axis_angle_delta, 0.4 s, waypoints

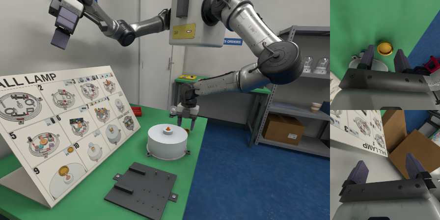R 661 185 403, 35 55 -76, -24 83 50, 94. L 206 261 48, 0 0 -100, -64 77 0, 52. Base. Camera 655 778 380, -50 -79 -36, -86 51 7

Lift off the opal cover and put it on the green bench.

left position: 4.3 1.7 5.0
base: 0.0 0.0 0.0
